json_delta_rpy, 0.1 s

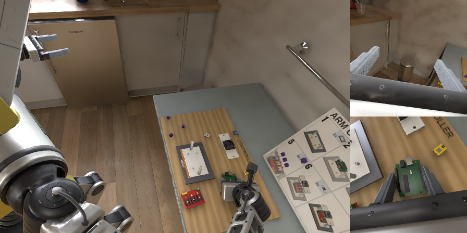R 490 -399 26, 47 44 -76, 68 -73 0, 51. L 339 413 254, 99 -8 -14, -9 -100 -3, 110. Base. Camera 112 -441 726, 49 43 -76, 71 -71 5

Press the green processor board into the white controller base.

{"right": {"position": {"x": -0.3, "y": -0.4, "z": 1.8}, "grip": 0.37}}
